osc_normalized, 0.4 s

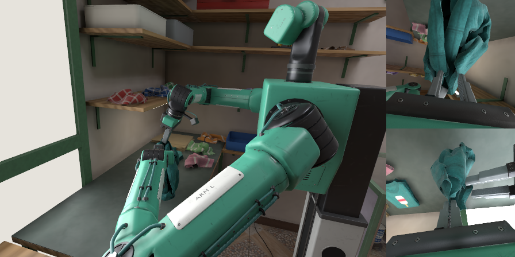R 516 -70 1082, 35 -9 -93, 0 100 -9, 3. L 511 -16 1035, 30 -90 -31, 95 31 -1, 32. Base. Camera 178 726 1387, 25 -93 -28, -96 -28 5

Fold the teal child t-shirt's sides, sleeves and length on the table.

[0.000, 0.000, 0.000, 0.000, 0.000, 0.000, 1.00, 0.064, -0.093, -0.027, 0.000, 0.000, 0.000, 0.48, 0.000, 0.000, 0.000]
